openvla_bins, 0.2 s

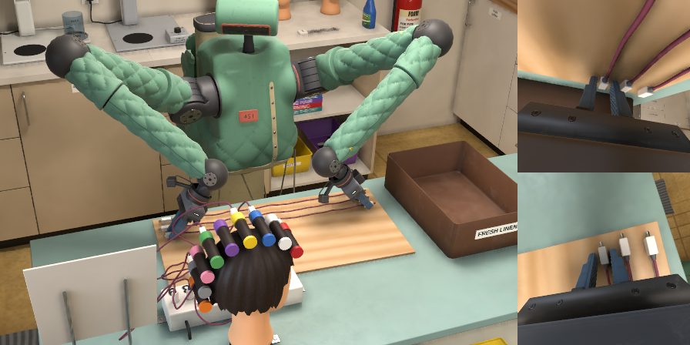R -242 168 2006, -55 78 30, -26 -50 83, 23. L 324 89 2141, 62 57 55, -27 -50 82, 23. Base. Camera 1210, 0 -85 -52

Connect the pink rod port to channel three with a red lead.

128 128 128 129 128 128 0 128 128 128 128 128 128 0 128 128 128
